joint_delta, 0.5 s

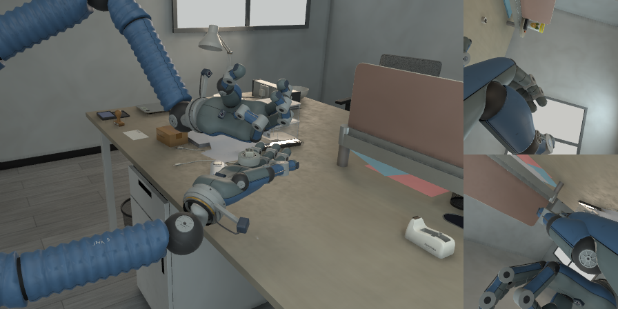R joints 55 -14 139 43 147 38 -113, 835 334 350, 17 49 86, 25 82 -52, 45, tips 92 165 119, 46 229 155, 8 245 162, -31 231 155. L joints 128 33 13 99 -62 67 143, 834 264 451, 30 -70 64, -92 -3 40, 64, tips 26 -30 198, 42 -120 200, 11 -119 199, -18 -65 107. Torso joints 178. Camera 968 -557 625, -21 91 -37, 97 23 2

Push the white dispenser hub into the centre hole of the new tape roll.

R500499501499500501499499t500500500m500500500r500500500 L442543580511573529617499t500500500i500500500m500500500r500500500
